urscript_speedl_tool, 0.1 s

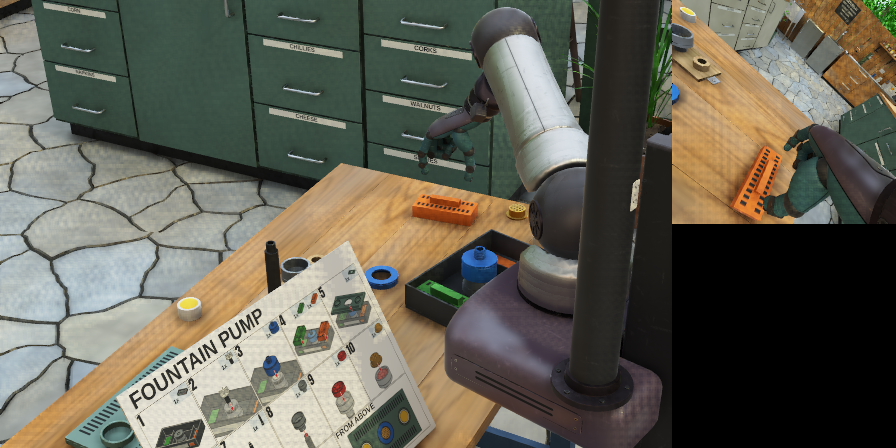R 170 917 1762, 0 100 -1, -91 1 40, 48, tips 15 4 124, 15 89 125, 6 43 74, -10 40 66, -21 39 59. Base. Camera 1017, -2 50 86, 100 4 0

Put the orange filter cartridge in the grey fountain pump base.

speedl(in_tool([0.000, 0.000, 0.000, 0.00, 0.00, 0.00]), a=5)
rq_move(129)
set_thumb([0.000, 0.000, 0.000])
set_index([0.000, 0.000, 0.000])
set_middle([0.000, 0.000, 0.000])
set_ring([0.000, 0.000, 0.000])
set_little([0.000, 0.000, 0.000])
set_base([0.000, 0.000, 0.00])
